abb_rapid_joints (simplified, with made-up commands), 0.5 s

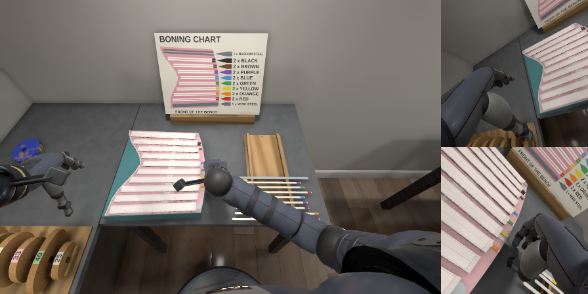R joints 13 15 -48 105 -11 -81 54, 464 -59 806, 0 -2 -100, 100 -8 1, 0, tips 17 37 106, 19 53 108, 6 43 70, -10 41 62, -22 40 56. L joints 8 37 1 144 35 -107 30, 402 269 1033, 0 0 -100, -100 0 0, 96, tips 15 12 123, 21 -106 124, 4 -106 125, -13 -107 122, -28 -104 102. Torso joints 765. Base. Head -13 53. Camera 123 -15 1468, 58 -13 -80, -22 -98 0
T_ROB_R: MoveAbsJ [13.2,14.9,-47.7,104.6,-10.7,-80.7,54.0], v10, fine, tool0;
T_ROB_R: g_MoveTo 0.0;
T_ROB_R: Set_thumb [17.3,36.7,106.0];
T_ROB_R: Set_index [18.9,53.3,107.8];
T_ROB_R: Set_middle [6.4,43.4,70.0];
T_ROB_R: Set_ring [-9.8,40.5,62.4];
T_ROB_R: Set_little [-21.6,39.6,56.4];
T_ROB_L: MoveAbsJ [8.5,37.4,1.0,143.9,34.5,-106.8,30.3], v10, fine, tool0;
T_ROB_L: g_MoveTo 96.0;
T_ROB_L: Set_thumb [15.0,12.0,123.1];
T_ROB_L: Set_index [21.1,-105.7,124.2];
T_ROB_L: Set_middle [4.0,-106.2,125.3];
T_ROB_L: Set_ring [-12.6,-106.9,121.5];
T_ROB_L: Set_little [-28.2,-104.4,102.2];
Set_torso [765.5];
Set_base [0.0,0.0,0.0];
Set_head [-12.5,53.4];

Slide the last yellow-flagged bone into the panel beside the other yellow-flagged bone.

T_ROB_R: MoveAbsJ [13.9,13.5,-47.9,103.4,-10.6,-81.3,53.8], v20, fine, tool0;
T_ROB_R: Set_thumb [17.3,38.2,105.2];
T_ROB_R: Set_index [18.9,51.6,106.9];
T_ROB_R: Set_middle [6.3,43.3,70.2];
T_ROB_R: Set_ring [-9.9,40.6,62.2];
T_ROB_R: Set_little [-21.4,39.6,56.3];
T_ROB_L: MoveAbsJ [8.5,37.4,1.0,143.9,34.6,-106.8,30.2], v10, fine, tool0;
Set_head [-12.4,53.4];
